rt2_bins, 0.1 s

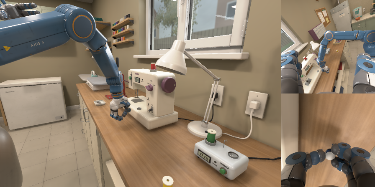R 552 -356 66, 13 -8 -99, -83 54 -15, 10, tips 0 -16 107, 16 15 109, -16 17 109. L 410 59 583, -27 -95 -16, -87 31 -38, 115, tips 0 72 116, 15 -71 117, -15 -71 117. Camera -104 -659 388, 93 27 -26, 28 -96 -1

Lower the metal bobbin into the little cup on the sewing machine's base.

0 140 123 133 126 121 114 239 128 128 128 128 128 128 128 128 128 128 128 128 128 128 128 0 128 128 128 128 128 128 128 128 128
